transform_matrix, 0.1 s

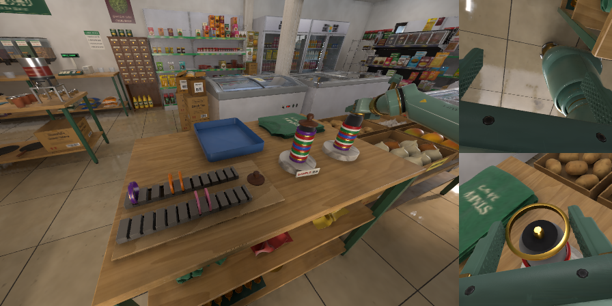R 631 -752 213, 75 -51 -42, -56 -83 1, 70. L 433 378 230, -1 0 -100, 0 -100 0, 110. Base. Head -20 34. Camera 219 -30 421, 78 -28 -56, -34 -94 0
right matrix: 0.352 -0.561 0.749 0.631 -0.231 -0.828 -0.511 -0.752 0.907 0.006 -0.421 0.213; gripper: 0.070
left matrix: 1.000 0.001 -0.008 0.433 0.000 -1.000 -0.002 0.378 -0.008 0.002 -1.000 0.230; gripper: 0.110
base: 0.000 0.000 0.000
head: -0.343 0.591

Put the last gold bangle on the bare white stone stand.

right matrix: 0.357 -0.561 0.747 0.631 -0.241 -0.828 -0.507 -0.752 0.902 0.000 -0.431 0.190; gripper: 0.061
